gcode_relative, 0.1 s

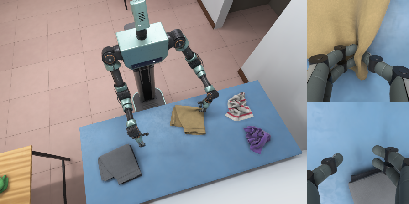R 580 -193 933, 14 14 -98, 99 -6 13, 47, tips 0 -33 145, 12 31 146, -12 31 147. L 440 393 835, 8 -25 -96, -97 21 -14, 3, tips 0 13 143, 12 -8 146, -12 -7 146. Base. Camera 873 -135 2301, -40 8 -91, 28 96 -4

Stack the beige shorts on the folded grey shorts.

T1 G91 G1 X0.0 Y0.0 Z0.0 A0.0 B0.0 C0.0 S46.8
T2 G91 G1 X1.9 Y-3.4 Z-0.1 A0.0 B0.0 C0.0 S0.0
M100 (base) -2.9 5.1 -0.1
